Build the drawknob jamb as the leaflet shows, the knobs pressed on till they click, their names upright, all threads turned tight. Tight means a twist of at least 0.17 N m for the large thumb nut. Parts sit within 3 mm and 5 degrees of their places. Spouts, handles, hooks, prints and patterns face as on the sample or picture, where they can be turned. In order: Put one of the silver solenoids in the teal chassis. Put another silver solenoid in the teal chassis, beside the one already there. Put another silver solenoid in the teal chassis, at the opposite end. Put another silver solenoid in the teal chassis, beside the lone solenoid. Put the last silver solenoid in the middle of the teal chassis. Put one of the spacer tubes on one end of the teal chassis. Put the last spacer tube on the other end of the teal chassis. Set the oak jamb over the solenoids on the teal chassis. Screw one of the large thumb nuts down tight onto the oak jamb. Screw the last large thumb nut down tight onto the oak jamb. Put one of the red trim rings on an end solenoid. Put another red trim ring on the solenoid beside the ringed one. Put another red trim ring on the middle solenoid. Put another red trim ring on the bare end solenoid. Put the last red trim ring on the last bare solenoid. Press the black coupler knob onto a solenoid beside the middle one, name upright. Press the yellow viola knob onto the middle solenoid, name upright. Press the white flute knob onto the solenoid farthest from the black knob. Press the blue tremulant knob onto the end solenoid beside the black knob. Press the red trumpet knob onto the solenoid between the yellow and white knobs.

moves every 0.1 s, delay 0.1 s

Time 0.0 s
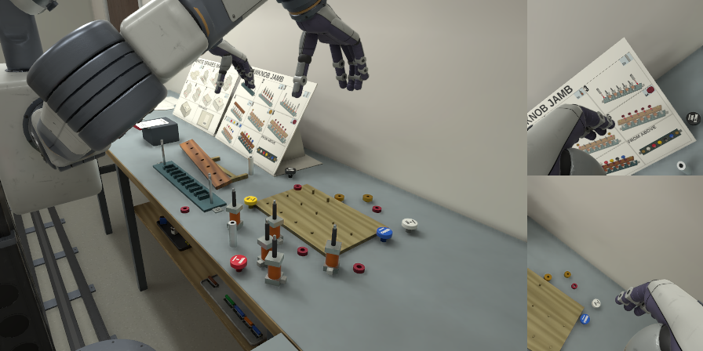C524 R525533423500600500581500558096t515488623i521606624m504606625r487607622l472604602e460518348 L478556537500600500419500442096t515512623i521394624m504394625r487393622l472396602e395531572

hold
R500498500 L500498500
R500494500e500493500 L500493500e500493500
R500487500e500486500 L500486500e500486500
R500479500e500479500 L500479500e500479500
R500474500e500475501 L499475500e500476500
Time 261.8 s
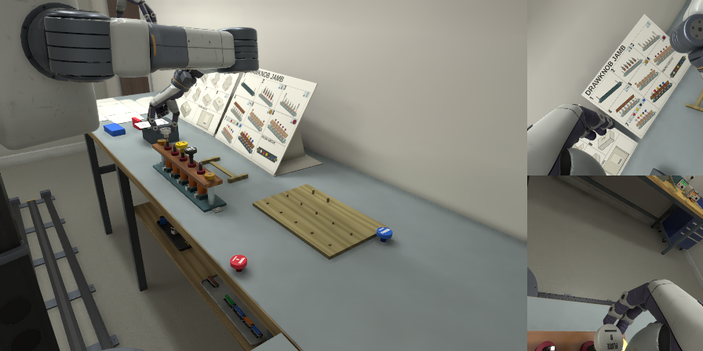C524 R422588539500600499401500490026t516526624i525567626m507567625r490543556l478542551e484524476 L391518596500600500401500487096t515512623i521394624m504394625r487393622l472396602e304510564

R501501501
R501503501501500500500
R501505501t503532488i497482494m499486494
R500506500t503533487i497481494m499485494
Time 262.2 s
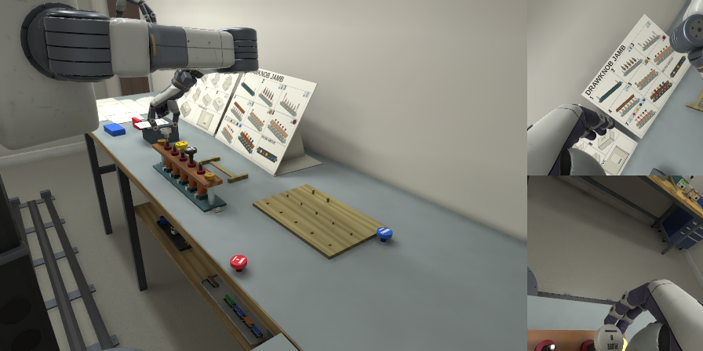C524 R422589540500600500401500490027t516526624i524568625m506568625r490543556l478542551e484524476 L391518596500600500401500487096t515512623i521394624m504394625r487393622l472396602e304510564

R500506500t503534487
R500506500
Rt503534486
hold
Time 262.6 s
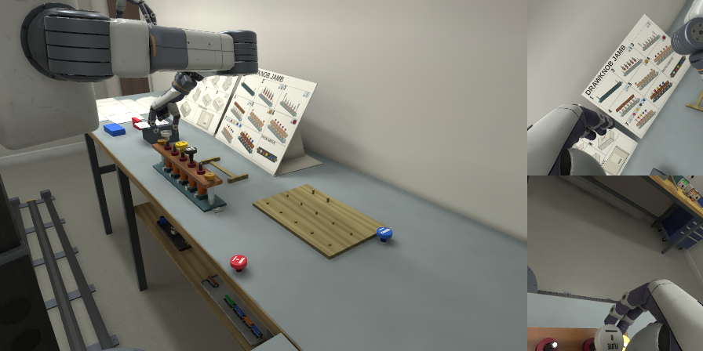C524 R422591539500600500401500490027t516526624i523568626m506567625r490543556l478542551e484526476 L391518596500600500401500487096t515512623i521394624m504394625r487393622l472396602e304510564

hold
R500503500500498500500t504538483i497478492m500482492
R500507500500497500500t504542480i497476491m500480491
R500512500
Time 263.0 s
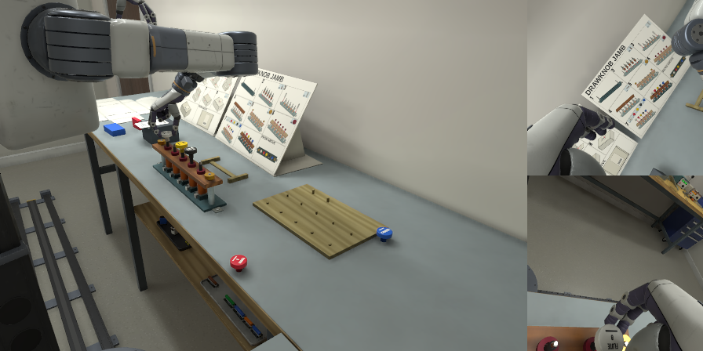C524 R423592540500600500401500489026t516526624i523568626m506567625r490543556l478542551e484526476 L391518596500600500401500487096t515512623i521394624m504394625r487393622l472396602e304510564

R500516500t504543479
R500519500t505543479m499480491
R500521500e496508502
R501521500
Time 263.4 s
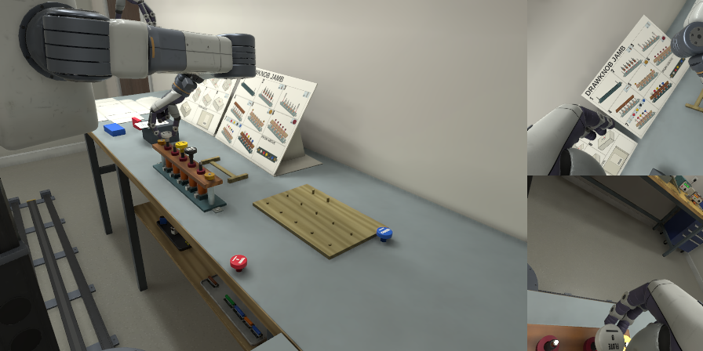C524 R422592539500600501401500487026t515526624i523567625m506567624r490543556l478542551e483527477 L391517595500600500401500487096t515512623i521394624m504394625r487393622l472396602e304510564

R501520501
R501513501
R501505501
R501500501
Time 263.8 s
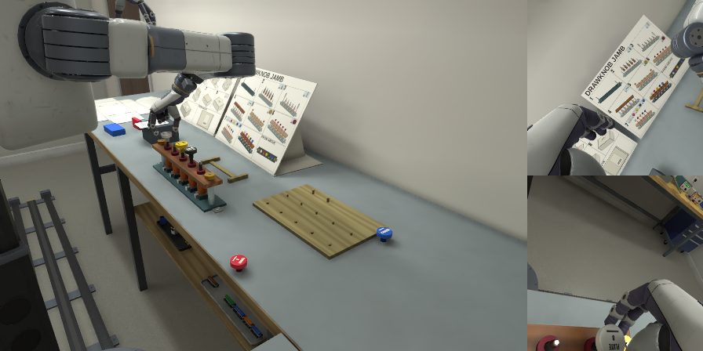C524 R422593539500600501401500487026t515525624i523567625m505566624r490543556l478542551e483527477 L391517595500600500401500487096t515512623i521394624m504394625r487393622l472396602e304510564

R501497501
R500497500
hold
hold
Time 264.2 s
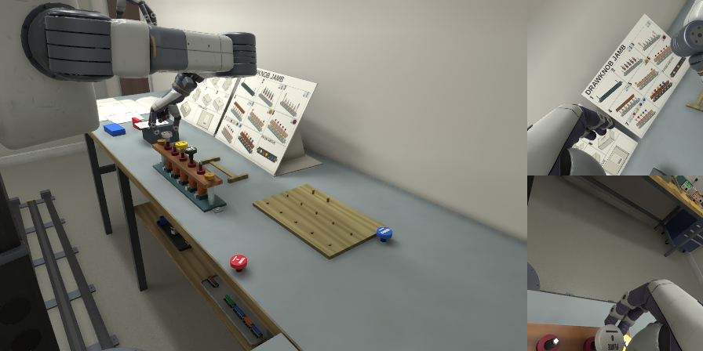C524 R423592540500600500401500487026t515526624i523567625m505567624r490543556l478542551e483526477 L391518597500600500401500487096t515512623i521394624m504394625r487393622l472396602e304510564

hold
hold
R500500501500499500500t502524493i499488497m501489496
R500501500t499500500i500499500m500499500
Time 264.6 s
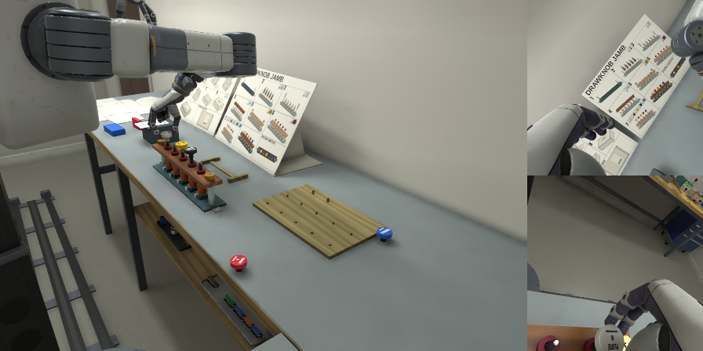C524 R422592540500600500401500487026t515526624i523567625m505567625r490543556l478542551e483526477 L391518596500600500401500487096t515512623i521394624m504394625r487393622l472396602e304510564

R500501500500499500500t500498500i500502500m500502500
Rt500497500i499504500m499504500
Rt500491500i500510500m500510500r500499502l500499501
R500501500i500510500m501511500r500497503l501497503
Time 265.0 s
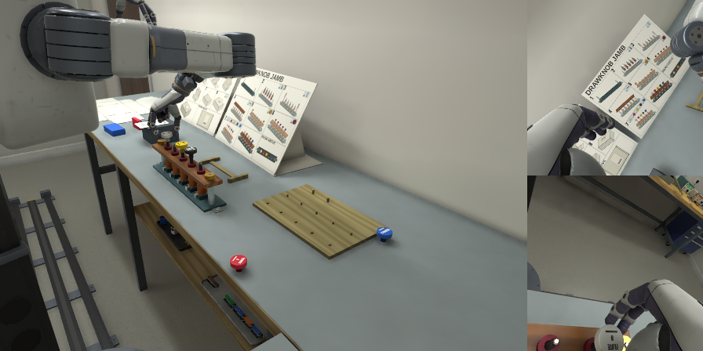C524 R422592540500600500401500486033t515522624i523571626m504570625r490543556l478542551e483527477 L391518596500600500401500487096t515512623i521394624m504394625r487393622l472396602e304510564

Rt500495500i500505500m501505500r500498506l500499504
Rt501500500i500499500m501500500r500499504l500499503
R500498500t500502500r500500503l500501504
R500489500m501499500r500500502l501499504
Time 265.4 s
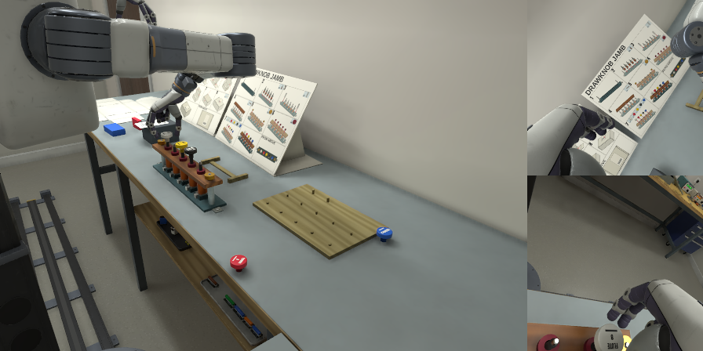C524 R422592540500600500401500486046t515516624i523577626m506577625r490540561l478540555e483527477 L391518596500600500401500487096t515512623i521394624m504394625r487393622l472396602e304510564

R503479498r500500502l501499504e506485497
R512470492500501500500r500500502e514478491
R523469485500503500500r500500502
R535476477500508500500r500500502
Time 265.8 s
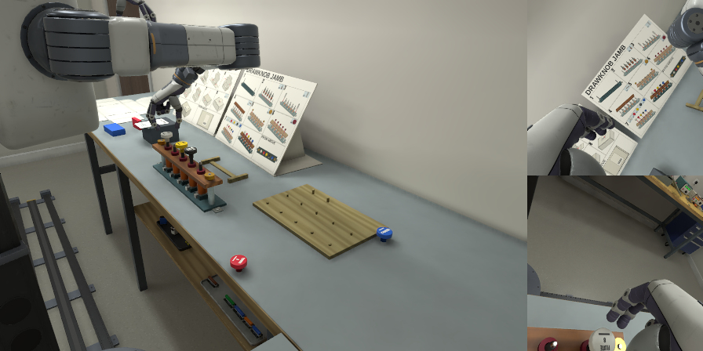C524 R425584538500600500401500487044t515517624i523576626m506576625r490540564l479539559e485522476 L391518597500600500401500487096t515512623i521394624m504394625r487393622l472396602e304510564

R544487471500512500500e539489455
R549497467500516500500e539493449 Le500499500
R549503467500517501500e535497446
R548508468499518501500e530498445
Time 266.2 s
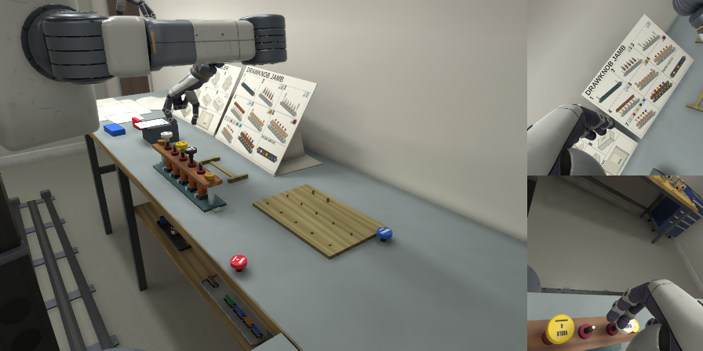C524 R442579527500600501400500503044t515517624i523576626m506576625r490540566l479539559e499517460 L391518596500600500401500487096t515512623i521394624m504394625r487393622l472396602e304511564

R548511468499518500500e525499446
R548511468499518500500e521500444
R548510468500518500500e517502443
R549510468500518500500e513501444
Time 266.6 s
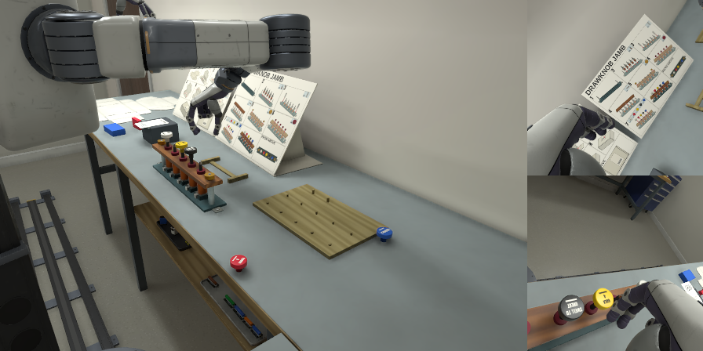C524 R460583514500600500404500527044t515517624i523576626m506576625r490540566l479539559e509517439 L391518596500600500401500487096t515512623i521394624m504394625r487393622l472396602e304510564

R548511467500518500500e509500445
R548511468499518500500
R547511469499518500500
R548511469500518499500
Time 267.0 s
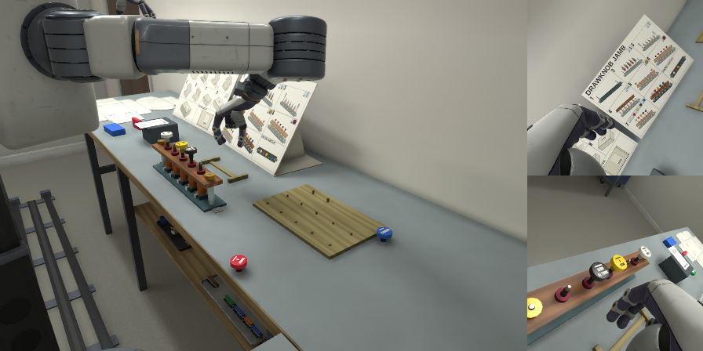C524 R479587501500600500413500550044t515517624i523576626m506576625r490540566l479539559e513517417 L391518596500600500401500487096t515512623i521394624m504394625r487393622l472396602e304510564

R548511468500517499500
R549510468500517500500e495501458
R548511468500518500500e494498463
R549510468500518500500
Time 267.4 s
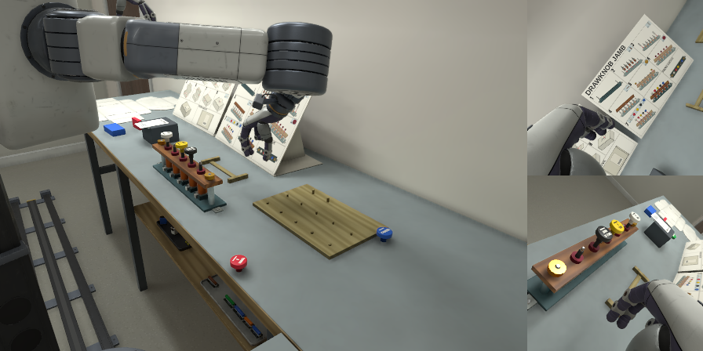C524 R499591487500600500430499571044t515517624i523576626m506576625r490540566l479539559e511518395 L391518596500600500401500487096t515512623i521394624m504394625r487393622l472396602e304510564

R548511468500518499500
R549511468500518500500
R547511468500518500500
R548510468499518500500
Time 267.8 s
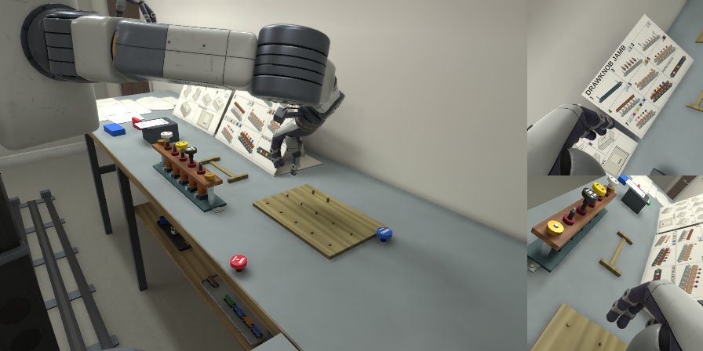C524 R516595476500600501446499584044t515517624i523576626m506576625r490540566l479539559e508519386 L391518596500600500401500487096t515512623i521394624m504394625r487393622l472396602e304510564

R548510468499518499500e493498482
R548510469500517499500
R548511468500518499500
R548512468500518500500
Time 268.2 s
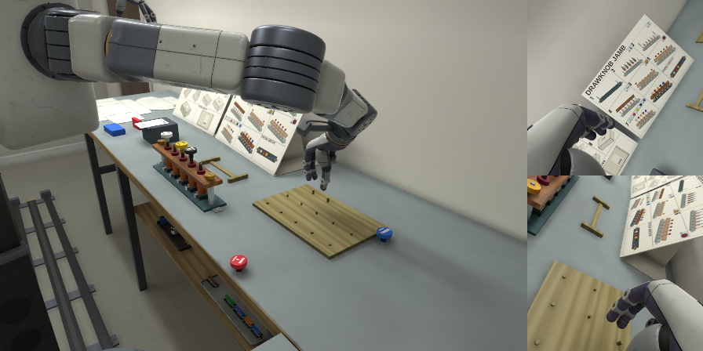C524 R534599463500600500468500595044t515517624i523576626m506576625r490540566l479539559e505519379 L391518596500600500401500487096t515512623i521394624m504394625r487393622l472396602e304510564

R549511467500518500500
R548511468500518500500
R547513468500517500500
R546514470500515499500e503504508
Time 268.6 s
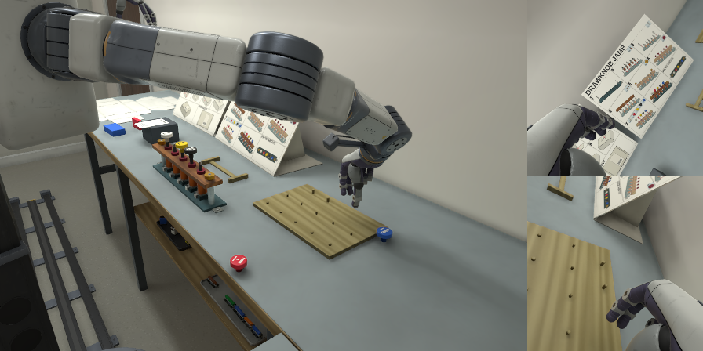C524 R552603450500600500492500600044t515517624i523576626m506576625r490540566l479539559e504521377 L391518596500600500401500487096t515512623i521394624m504394625r487393622l472396602e304510564

R542516473500512499500
R532517480499507499500
R520520487499503500500
R509514494
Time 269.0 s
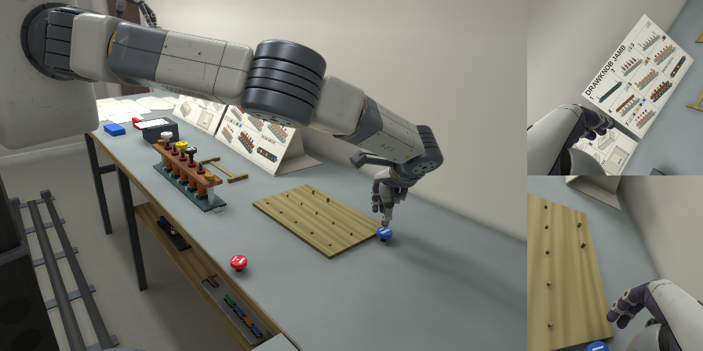C524 R567610441500600500506500600044t515517624i523576626m506576625r490540566l479539559e506524381 L391518596500600500401500487096t515512623i521394624m504394625r487393622l472396602e304510564

hold
R500500500
hold
hold
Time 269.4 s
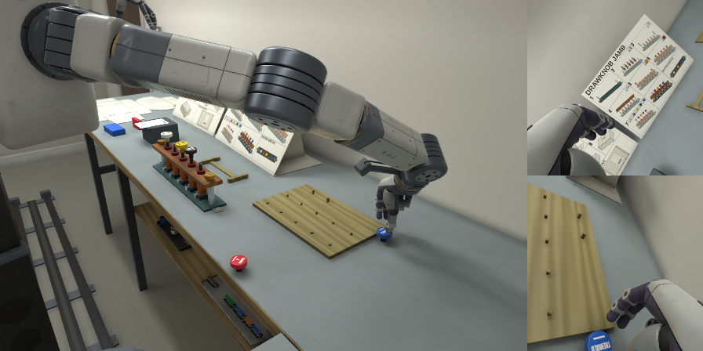C524 R569612440500600500506500600044t515517624i523576626m506576625r490540566l479539559e506527384 L391518596500600500401500487096t515512623i521394624m504394625r487393622l472396602e304510564

R500507500500501500500
R500514499
R500518499e498513504
R500515499e498512503
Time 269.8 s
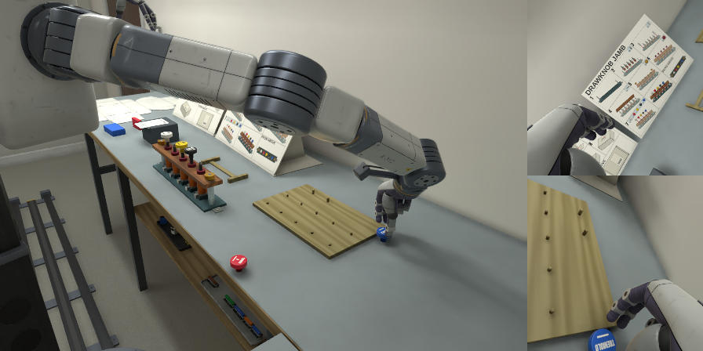C524 R569616439500600500507500600044t515517624i523576626m506576625r490540566l479539559e506529385 L391518596500600500401500487096t515512623i521394624m504394625r487393622l472396602e304510564

R500509500e499509502
hold
hold
hold
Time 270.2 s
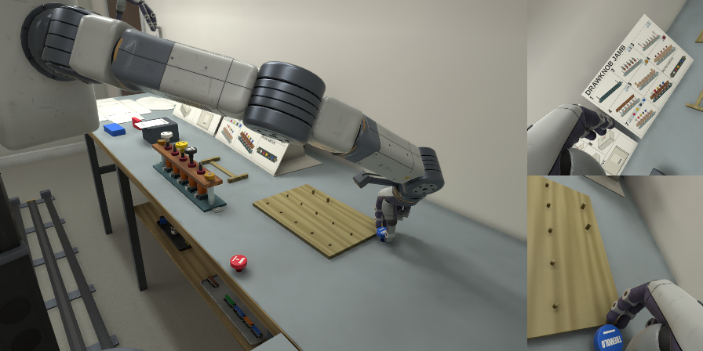C524 R569619439500600500507500600044t515517624i523576626m506576625r490540566l479539559e506531385 L391518596500600500401500487096t515512623i521394624m504394625r487393622l472396602e304510564

Rt500512500i500488500m500489500
R500501500501499500500
Rt500511500i500494500m500489500
R499501500500500500500t500501499i500497499m499500500e498504498
R499501500t502514496i499491498m500495498r500500499l500500499
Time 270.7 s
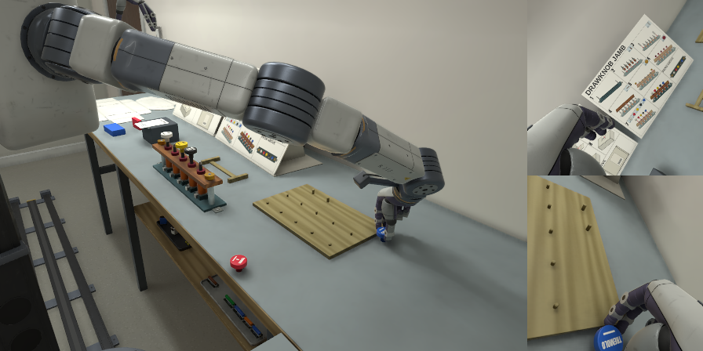C524 R569618440500600501506499600030t514523625i524568626m506568626r490540566l479539559e506532385 L391518596500600500401500487096t515512623i521394624m504394625r487393622l472396602e304510564

R499501500500500500500t503527491i498485495m499489495r500500497l500500497
R500501500500499500500t505536486i497481493m500484493l501500497
Rr500500497
Ri498480494r500500497l501501498
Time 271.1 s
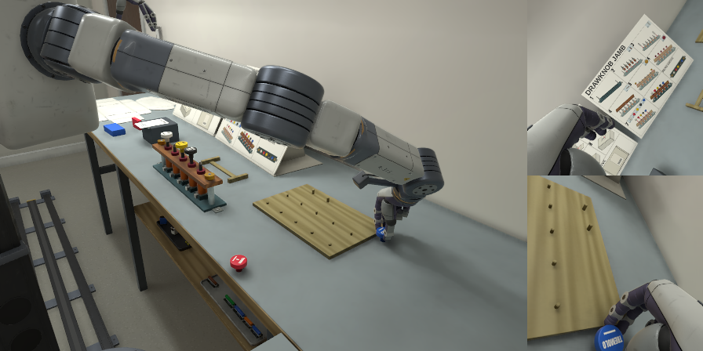C524 R568619439500600500506500600027t514525624i523567625m506567625r490540563l479539557e506533385 L391518596500600500401500487096t515512623i521394624m504394625r487393622l472396602e304510564

Rl501501498
Rr500500497l500500498
R500497500m499484494r500501497l500500498
R499490501
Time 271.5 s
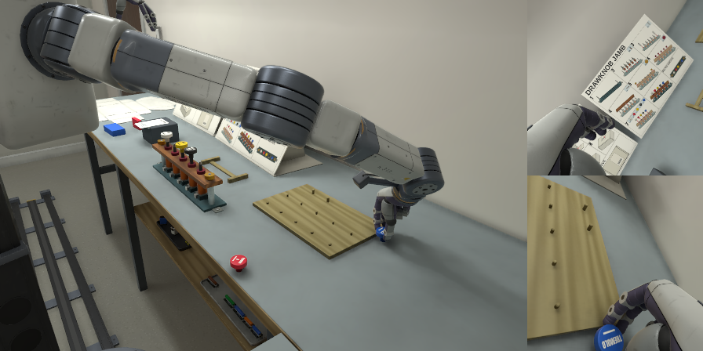C524 R568619440500600500506500600026t515526624i525567626m507567625r490540560l479540554e506533385 L391518596500600500401500487096t515512623i521394624m504394625r487393622l472396602e304510564

R492484504500499500500i496481494m499485494r500501498l500501498
R479481510500496500500t505532488i496482494r500501498l500501498
R465481515500491500500t504531489
R456482519500485500500t504530489m499486494l500501499
